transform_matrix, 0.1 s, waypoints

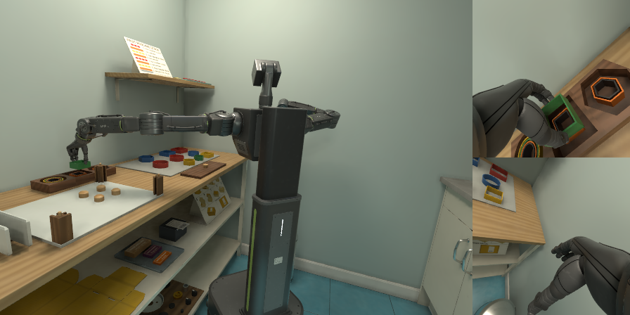R 406 -286 226, 0 0 -100, 100 0 0, 81, tips 13 -10 103, 18 89 104, 3 90 105, -11 90 102, -24 88 86. L 346 800 94, 1 -2 -100, -76 -65 0, 55, tips 12 -5 104, 20 -73 105, 5 -73 105, -8 -36 48, -18 -35 43. Base. Camera -984 678 406, 87 -45 -22, -45 -89 6
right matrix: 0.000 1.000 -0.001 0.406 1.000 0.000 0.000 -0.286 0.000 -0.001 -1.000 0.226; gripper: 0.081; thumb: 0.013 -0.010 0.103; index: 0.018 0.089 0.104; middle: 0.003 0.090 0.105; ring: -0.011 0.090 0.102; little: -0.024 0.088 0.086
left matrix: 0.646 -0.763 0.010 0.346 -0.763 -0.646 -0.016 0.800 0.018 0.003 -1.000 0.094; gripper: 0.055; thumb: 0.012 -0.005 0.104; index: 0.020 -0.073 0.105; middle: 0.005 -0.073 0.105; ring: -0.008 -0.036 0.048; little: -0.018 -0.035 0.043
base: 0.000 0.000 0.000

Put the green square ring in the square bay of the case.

right matrix: 0.000 1.000 -0.001 0.406 1.000 0.000 0.001 -0.287 0.001 -0.001 -1.000 0.226
left matrix: 0.681 -0.732 0.005 0.344 -0.732 -0.681 0.002 0.812 0.003 -0.005 -1.000 0.079; gripper: 0.040; thumb: 0.013 -0.020 0.103; index: 0.019 -0.064 0.105; middle: 0.005 -0.066 0.104; ring: -0.008 -0.035 0.048; little: -0.018 -0.034 0.043
base: 0.000 0.000 0.001
